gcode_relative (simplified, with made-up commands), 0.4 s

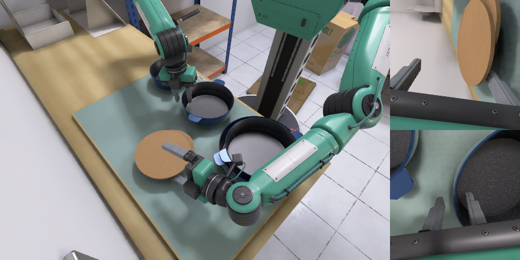R 574 -118 58, -7 11 -99, -45 88 13, 36. L 800 48 97, 5 -97 -23, 10 23 -97, 110. Camera 974 273 601, -47 -39 -79, -64 77 0

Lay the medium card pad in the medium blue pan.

T1 G91 G1 X-0.9 Y0.7 Z-0.9 A0.0 B0.0 C0.0 S0.0
T2 G91 G1 X-0.5 Y-1.3 Z0.2 A0.0 B0.0 C0.0 S70.0
